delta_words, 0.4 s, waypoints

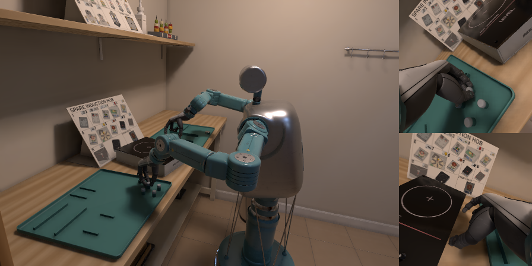R -119 426 1190, -18 94 -29, -83 2 56, 44, tips 18 1 124, 24 84 125, 5 34 76. L -173 498 827, 0 100 0, 86 0 -51, 8, tips 16 -34 124, 24 -56 125, 6 -57 126. Base. Camera 529, 2 32 95, 100 -6 0

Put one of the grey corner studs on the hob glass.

R close 1t500500500m500500500 L left 14 up 40 away 9 close 8t501490497i499505498m499506497 B500500500
